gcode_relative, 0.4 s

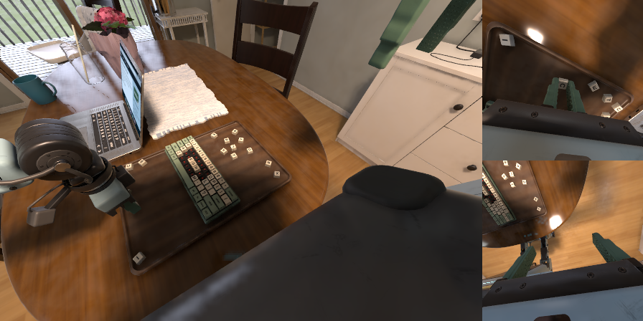R 330 -373 346, 0 0 -100, 0 -100 0, 110. L 480 127 44, 0 0 -100, 95 31 0, 17. Base. Camera 212 -36 430, 53 -29 -79, -48 -88 0

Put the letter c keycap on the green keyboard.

T2 G91 G1 X23.8 Y-44.0 Z21.5 A-0.1 B-0.1 C-29.0 S10.8
